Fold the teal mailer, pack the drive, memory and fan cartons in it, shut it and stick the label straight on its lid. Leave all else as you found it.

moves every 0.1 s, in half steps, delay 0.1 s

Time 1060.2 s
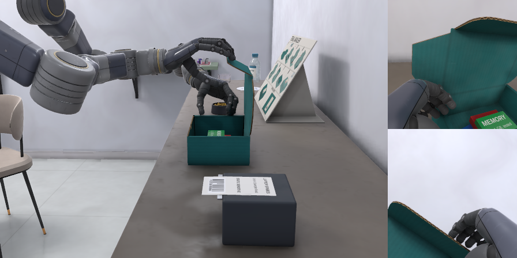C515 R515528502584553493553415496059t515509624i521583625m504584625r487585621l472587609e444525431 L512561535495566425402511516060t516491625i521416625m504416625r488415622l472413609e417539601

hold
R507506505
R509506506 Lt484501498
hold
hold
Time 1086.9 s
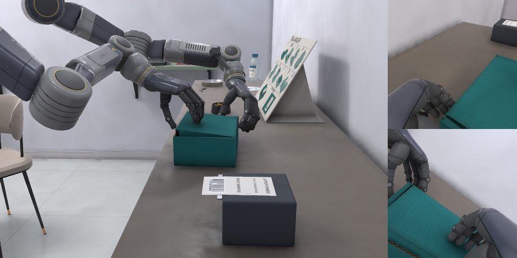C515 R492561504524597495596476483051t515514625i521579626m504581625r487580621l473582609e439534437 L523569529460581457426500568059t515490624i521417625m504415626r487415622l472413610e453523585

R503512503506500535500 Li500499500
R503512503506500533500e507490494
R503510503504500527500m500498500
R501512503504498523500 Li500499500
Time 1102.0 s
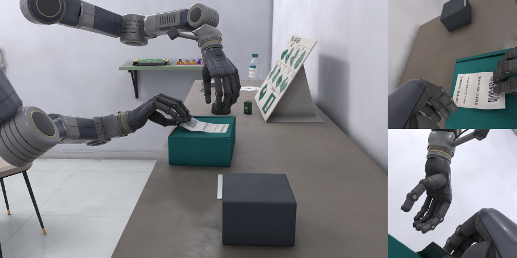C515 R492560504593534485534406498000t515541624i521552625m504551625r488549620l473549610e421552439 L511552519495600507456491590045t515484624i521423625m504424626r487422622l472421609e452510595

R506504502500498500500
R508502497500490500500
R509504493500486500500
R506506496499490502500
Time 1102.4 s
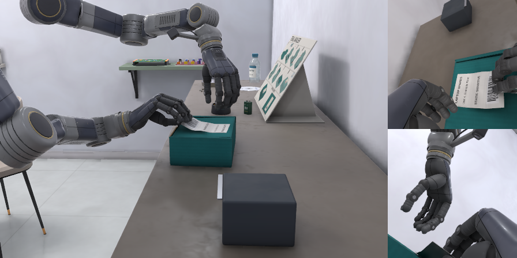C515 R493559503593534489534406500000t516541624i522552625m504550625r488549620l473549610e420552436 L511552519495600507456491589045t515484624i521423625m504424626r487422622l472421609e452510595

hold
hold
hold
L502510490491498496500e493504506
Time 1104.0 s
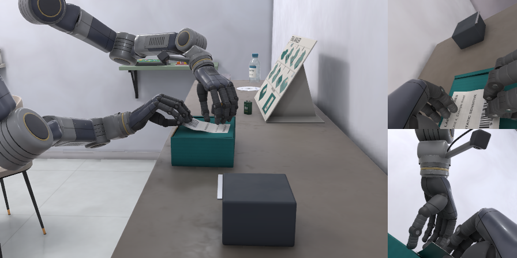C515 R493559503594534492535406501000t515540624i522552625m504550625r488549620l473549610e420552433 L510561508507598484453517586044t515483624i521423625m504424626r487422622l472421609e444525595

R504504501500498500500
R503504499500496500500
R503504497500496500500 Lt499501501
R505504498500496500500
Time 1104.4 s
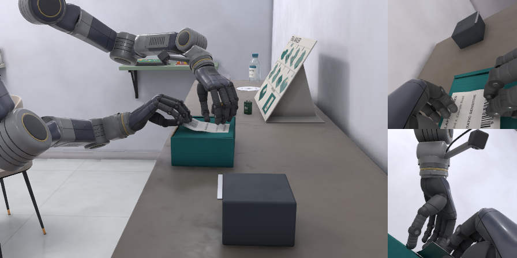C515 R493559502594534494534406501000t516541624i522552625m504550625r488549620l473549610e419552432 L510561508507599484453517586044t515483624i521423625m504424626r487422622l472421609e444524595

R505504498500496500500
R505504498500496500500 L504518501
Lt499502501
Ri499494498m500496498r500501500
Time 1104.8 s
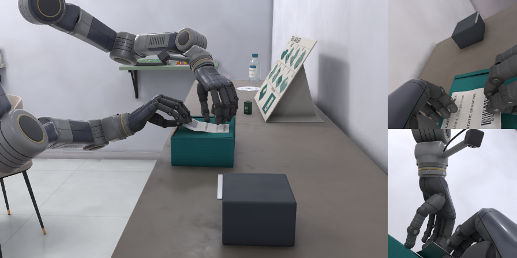C515 R493559501594534496534406502000t516541624i522552625m504550625r488549620l473549610e419552429 L510561507507599484453517586044t515483624i521423625m504424626r487422622l472421609e444524595

hold
hold
R506506502
Lt499502500
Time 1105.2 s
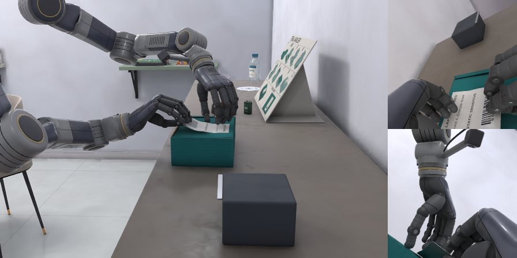C515 R493559501594534496534406502000t515541624i521552625m504551625r488550620l473549610e419552429 L510560507507599484453517586044t515483625i521423625m504424626r487422622l472421609e444524595

L504520501502500501500
L504522501504500501500
L506522502506502502500
L506524500509502506500
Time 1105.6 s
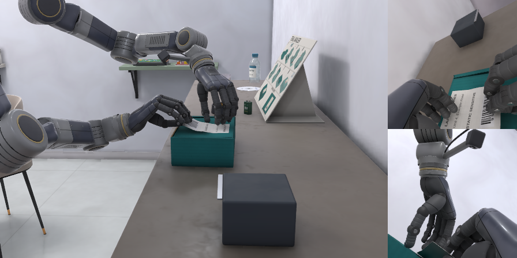C515 R493559501594534496534406502000t515541624i521552625m504551625r488550620l473549610e419552429 L510561507506599487452514587044t515483624i521423625m504424626r487422622l472421609e445524595

L506524500509500506500t499503500e517480496
Re500496485 L504524501509500506500
L504526501509500506500
R505504504 L506526502509500506500
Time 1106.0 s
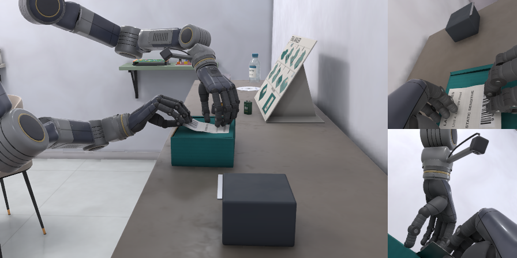C515 R493559501594534496534406502000t515541624i521552625m504551625r488550620l473549610e419551429 L510561507501600494452506588045t515483624i521423625m504424625r487422622l472421609e449519593

L503526503507500503500m500499500
L502526505506500502500
L502526505505502504500
Lm499498501
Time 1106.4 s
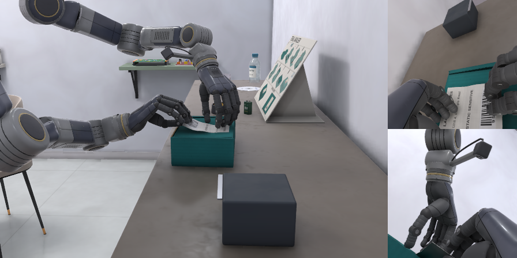C515 R493559501594534496534406502000t515540624i521552625m504551625r488550620l473549610e420551429 L510562506500600498452502588045t515484624i521423625m504425624r487422622l472421609e451517592

Lt499501501m499497502
Lt499500501
Rt500508497i500495498m500496499r500501500 Lm500496502
R507502503t500503499i500498499m500499499r500501500
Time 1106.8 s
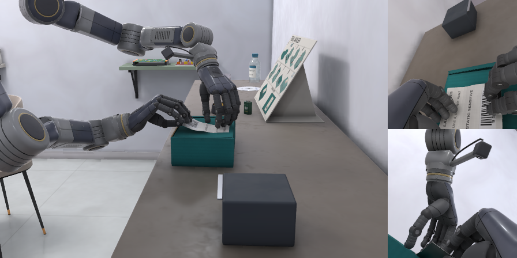C515 R493559501594534496534406502000t515540624i521552625m504551625r488550620l473549610e420551429 L510562506500600498453502588045t515484625i521423625m504425624r487422622l472421609e452517591

R507500503t500499500i500501500m500501500l500501500 Lt499500500m500496502
R507500503t500498500i500502500m500502500r500502500l500503500
R507500503t500497500i500504500m500503500r500503500l500504500 Lm500495502
R509498504t500495500i500505500m500505500r500505500l500505500 Lt499500499
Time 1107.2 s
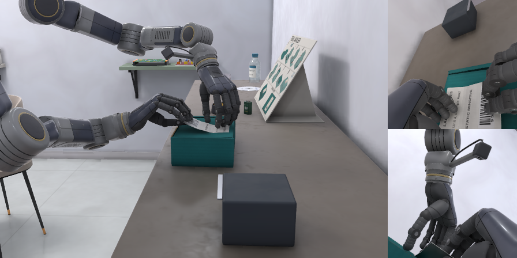C515 R493558501594534496534406502000t515539624i521553625m504553625r488552620l473551609e420551429 L510562507500600498452502588045t515484625i521423625m504425625r487422622l472421609e452517591

R509498504t500486500i500513500m500514500r500510500l499517500
R507500505t499480500i500515500m500512499r500514501l500520500 L504526506503500503500i500500501m500494503
R507500503t500480500m500512500l500511500
R509498504t499486499r499510501l500507499 L502526505
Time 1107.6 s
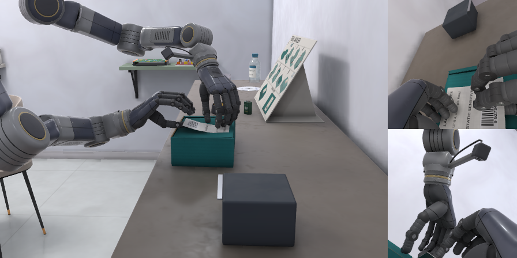C515 R493557501594534496534406502028t516524624i521568625m504566625r488565621l473570610e420551429 L510562507500600497452503588045t514484624i521423626m504424625r487422622l472421609e451518592

R507502503t499489499 Lt501500500
R505504504 Lm499493502
R503504503t499493500r500501500l500501500
R487506506t498494501 Li499499500
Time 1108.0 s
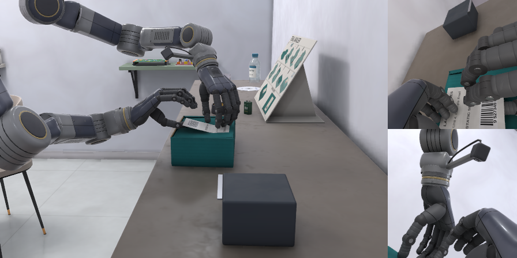C515 R494555501594534496534406502038t516517623i521571625m503571625r487572622l472574609e421550429 L510562507501600497452503588045t515484624i521423626m504424625r487422622l472421609e451518592

R471506508t498496501 Lm499492503
R460504510t498498501
R459504512t498499500 Lt499499500
R471504512t498501500 Lm499491503
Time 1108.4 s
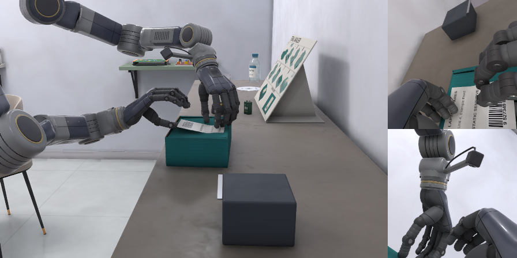C515 R489555501594534496534406502041t516514625i521571625m503571625r487572622l473574609e419551428 L509562506500600497453503588044t516484624i521425625m504425625r487422622l472421609e451518592

R486504509t498502499
Rt499503499 Lt499499501i500497500m499491503
Rt500505500
R507506505499500502500t501505500
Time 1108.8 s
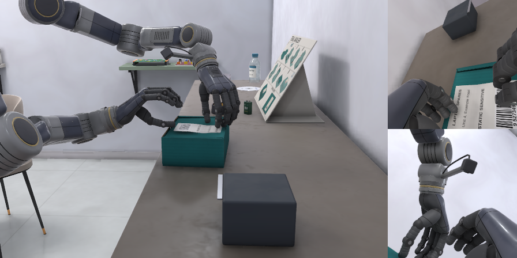C515 R485555502594534496534406502039t514517624i521571625m503571625r487572622l473574609e417552428 L510561507501600497453503588045t515482624i521423626m504422625r487422622l472421609e451518592

Rt501504500 Li500501500
hold
Lt499501500
R502500490t500492500i500510500m501510500r500509500l500507500
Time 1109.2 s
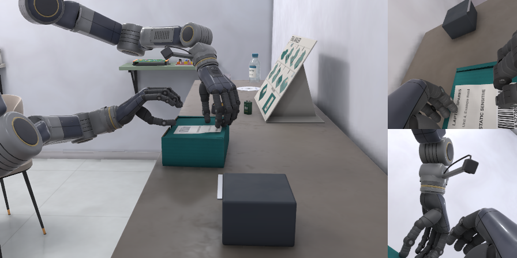C515 R485555502594534496534406502034t515521624i521571625m503571625r487572622l473574609e417552428 L510561506500600498453502588045t515482625i521423626m504422625r487422622l472421609e452517591

R492490467501500503500t500483500i500518500m501518500r500513501l500514500 Lt499502500m499493503
R490486455506496513500r500513500l501513500 Li500501500
R495490459515490527500m500509500r500510499e479478423
R500496468522486537500r500506499 Lm498493503
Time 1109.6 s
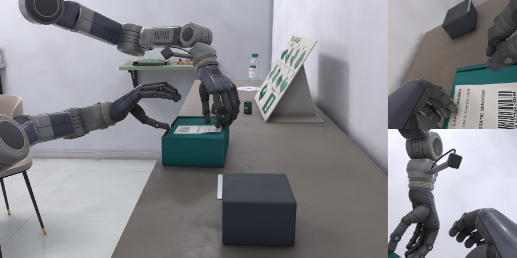C515 R483552494591541500541409500066t515506624i521588625m504587625r487586622l473588609e414552420 L510561506500600498452502588045t515483625i521423626m504423625r487422622l472421609e452517591

R502502479522486541500l499502500 Lt499502499
R506504485522486543500
R509504488522486541500l499502499 Lm499493503
R511506489522484541500 Lt501500500i501501500
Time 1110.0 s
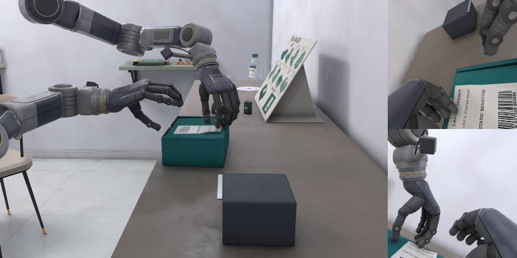C515 R481553489574565519567426491069t515504624i521589625m504589626r487590621l473590609e411547409 L510562506501600497453503588046t514484624i521423625m504423625r487422622l472421609e451518592

R513506488522484541500e492460443
R518508488522486541500e499454444 Lt501499500
R522510487522486541500e502446445
R531510487524484542500e508432441
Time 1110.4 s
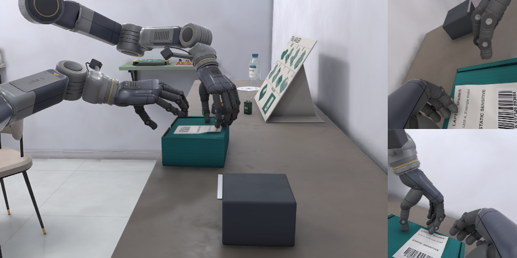C515 R482554487548579539587452490069t515504624i521589625m504589626r487590621l473588609e411540399 L510562506501600497453503588046t515484624i521424625m504423625r487422622l472421609e451518592

R545512484523484544500 Lt500498501
R559510482519488538500
R567506484515492527500 Li499500500
R554508489510494517500 Lm498493503
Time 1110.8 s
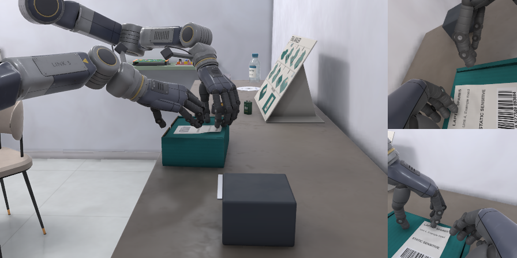C515 R491555484520581555598480494070t515504624i521589625m504589626r487590621l473588609e419524391 L510561506501600497453503588045t515484625i522424625m504423625r487422622l472421609e451518592

R527514496505498509500
R508524501e484500487
R504530501 Li500499500
R506532502 Lt501499500
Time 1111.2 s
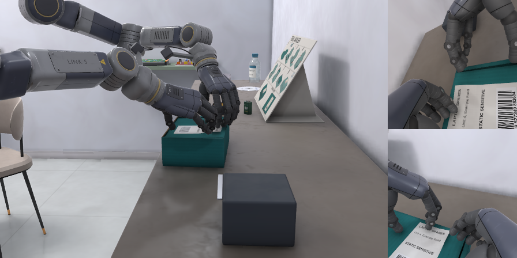C515 R495558483514580558599486496069t515504624i521589625m504589626r487590621l473588609e423517390 L510561506500600498453502588045t515483625i521424625m504423625r487422622l472421609e451518592

R507532503
R506530502
R506534502 Lm499494503
R506534502r498499501
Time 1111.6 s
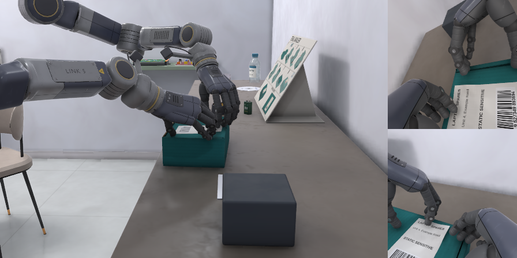C515 R495561482516580558599484495069t516505624i521589625m504589626r490591620l473588609e421521391 L510561507501600498453502588045t514483625i521423625m503422625r487422622l472421609e451518592

Lt501500499m500494503
R507532505t497499500r497498502 Lt502500499m500495503
Rt496499500r495498502
Lt500501500
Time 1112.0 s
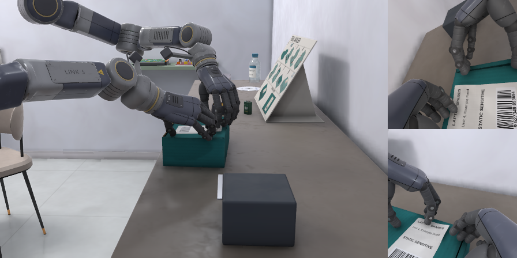C515 R495561482516580558599483496069t518505624i521589625m504589626r491591620l473588609e421521391 L510561506501600497452503588045t516482624i521423625m503422625r487422622l472421609e451518592

Rt495499500r496498502 L500526504510500508500m500495503
Rt495499500r495498502 L491522501516502513500
Rt494499500 L479518494526502517500
Rt494500500r495498502 L468514487531504521500m502497503
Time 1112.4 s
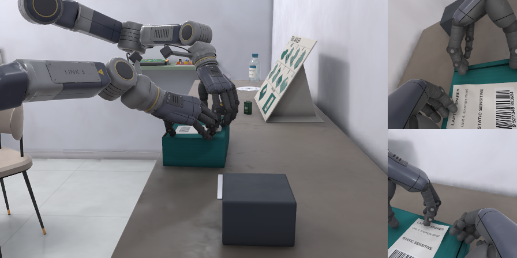C515 R496561482517580558598483495071t517503624i521589625m504589626r490590621l473588609e421522391 L508561506498600503452496588046t516483624i521423625m502421625r487422622l472421609e453516591

Rt494501500r494499502 L459514490529504520500
L455516499522502515500m502497503
Rt493501500r494499502 L452518507e504482501
R505536504t493501500r493499502 L451520511e495486513
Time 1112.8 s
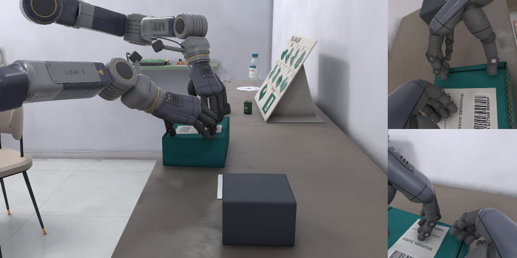C515 R496561482517580558598483495071t517503625i521589625m504589626r489590621l473588609e420522391 L499560505490598519454479586045t516483624i521423625m504423626r487422622l472421609e458510587

Rt493502500 L451520511m502495502
L452520511
Rr494498502 L459520501
Rt493501499 L469520486m501495501
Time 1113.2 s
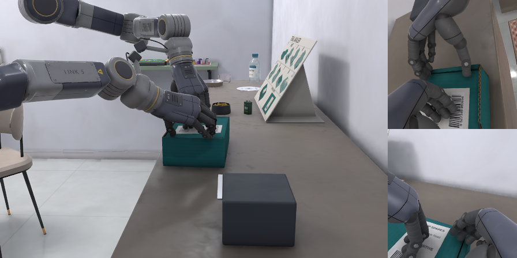C515 R495560483517580558598482495070t516504625i521589625m504589626r488590622l473588609e420522391 L489560506490598519454479586045t516483624i521423625m504424626r487422622l472421609e455509592

Rr494498501 L488518476m501494501
L511516472
Rr494498501 L532514478m500491502
L548514489
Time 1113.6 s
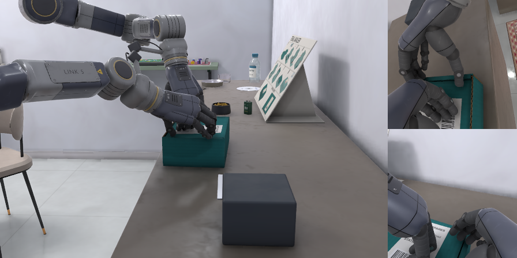C515 R495560483517580558598482495069t515505624i521589625m504589626r487591622l473588609e420522391 L487561501489597520455478586042t516483624i521427625m505427625r487422622l472421609e457510589

L555512498i501494501m499489503e522484472
Rr494494502 L558512501503500503500i501493501e521480474
Rt493495499r496492501 L558512501m499488502
Rt492494499r496491501 L557514503i500494500m499488502
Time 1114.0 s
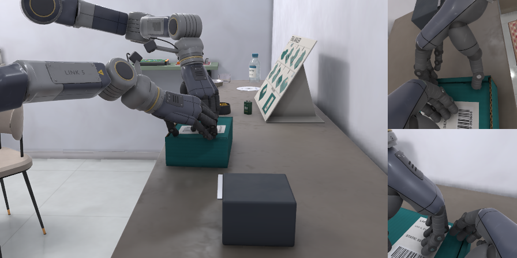C515 R496561482517580558598482495065t516509624i521589625m504589626r486594622l473589609e420522391 L497560499488597520455477587043t515483624i522425625m505425625r487422622l472421609e460508584

Rt492493499r497490501 L555514509i500494500
Rt492492499r497490501 L549514517m498490502
Rt492491499r497489501 L538516530m498490502
Rt491491499r497488501 L525516545i499497501
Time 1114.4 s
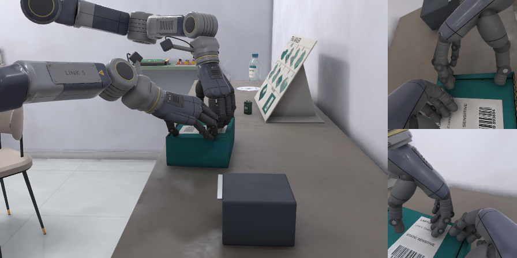C515 R496561482517580558598482495066t516508624i521589625m504589626r486595621l473589609e420522391 L506560501488597519456477587047t515483624i522421625m504421625r487422622l472421609e462508580

Rt491490499r498487501 L508518550
Rt490490499r498487501 L490518548i499501500m498496502e485490533
Rt490490499r498486501 L476520538i499502500
Rt489491498r497487501 L466522527i500503499m499499502
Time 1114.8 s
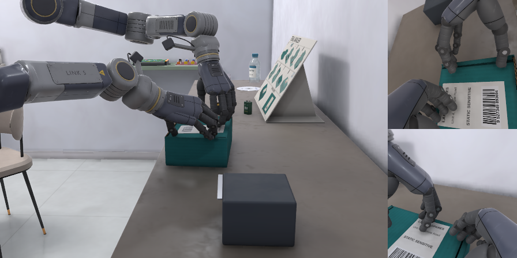C515 R496561483517579559598483495069t517504625i521589625m504589626r487591622l473589609e420522391 L505559509489598519455478587051t515483624i521420626m503415625r487422622l472421609e459508586

Rt489493498 L457522517i500503500m500501502
Rt493497499r497495500 L452524513m501505502
Rt499507501i499497501m500498500r499502500 L450524512i500501500
Rt500514501i499495500m500497499r499504500 L450522512m501504502e489492517
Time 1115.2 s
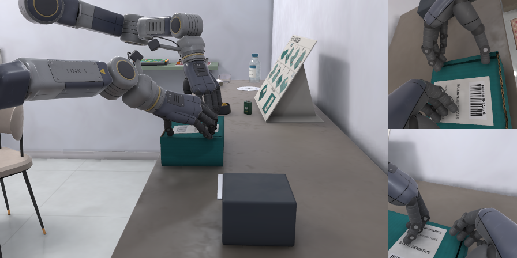C515 R496560483515579559599484496076t515498624i521589625m504589626r489586622l473589609e421521391 L496560511490598519454479587048t515484624i521423626m502419625r487422622l472421609e454510592

Rt500518501i500493500m500496499 L456520513m502502502
Ri500496500 L465520512m502501502
Rt497510500i500500501m500500501 L477518508
Rt496503499i500503500 Lm501497501
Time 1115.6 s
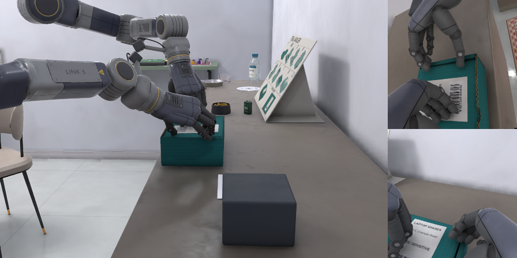C515 R495561483515580558599484496059t519510625i521582625m505586625r491589621l473589609e421521391 L487560512490598519455478586044t515484624i521424625m504426626r487422622l472421609e451510596

Rt496500499i500504500m499502500 L499518504
Rt496499500 L500518504m501495501
Rt496498500i500503500
R509522499t496498500m500501500r498502501 L500504504t500507501i501491501m501487501r500493500l501495500
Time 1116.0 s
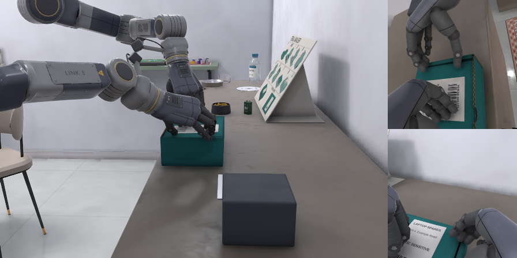C515 R495561483516580558598483496063t519509624i521586626m504588625r491588620l473590609e420522391 L486561512489598519455478586044t515483624i521424625m504426626r487422622l472421609e450510597

R507508498t496495500i500504500m500503500r498503501l500504499 L500482504i501489501m501485501
R505486498t496491500i500506500m500505500r498505501l500506498 L501456513501502503500t500506500i501490500m500486500
R499462497t497490500i500506500m499505500r498505500e493458474 L497438533496500499500i500499500m499497499l500497500e490460526
R490448492r498504500e485452466 L490442556493498495500m499503499l499497500
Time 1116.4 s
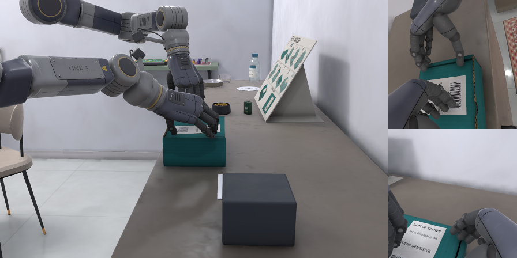C515 R496559482514580558599486495074t516503625i521592626m504592625r490592622l473594607e421520390 L486554515488597520455477586064t515490625i522412626m505410626r487416622l473416609e450508598

R480454479m500502500r498502500e469454460 L485460580490498494500i499503500m499505500
R478462468e456456454 L485476591487496495500m500503500
R478468463e451454455 L487482592487496495500
R477470461e445452454 L490482591487498495500
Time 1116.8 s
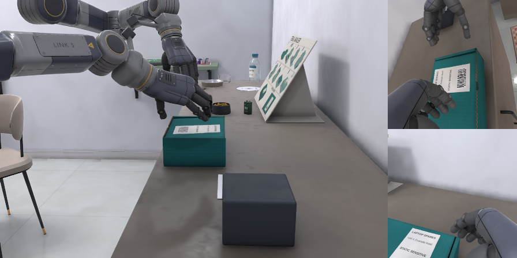C515 R491548476515580558599486495080t515499624i521594626m504594625r488595621l473595607e419511385 L483544532493599511452487587061t515491624i521415626m504415626r487416622l472413609e435506610

R475472460e440450457 L489480593487498495500
R477476465 L488482584487498495500
R482480474 L490488569491498494500
R491488484 L497494546494498498500
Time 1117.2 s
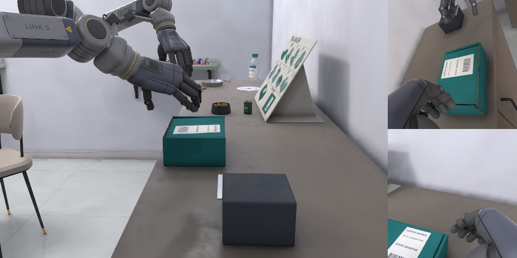C515 R485541468514580558599486495080t515499624i521594626m504594625r488595621l473595607e410502378 L479539550498600501450498587061t515491624i521415626m504415626r487416622l472413609e415512618

R500498494 L503500520
R504504500
L506506502500500500500
hold
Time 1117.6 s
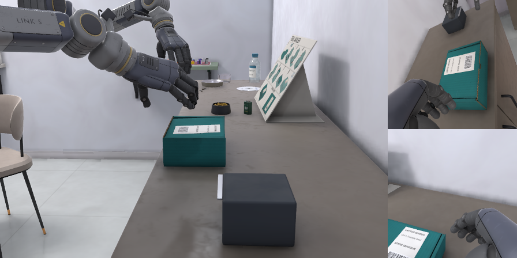C515 R484540466514580558599486495080t515499624i521594626m504594625r488595621l473595607e408499376 L479538554498600499450500587061t515491624i521415626m504415626r487416622l472413609e410513618

hold
hold
R510508513492498503500
R518512526486498509500
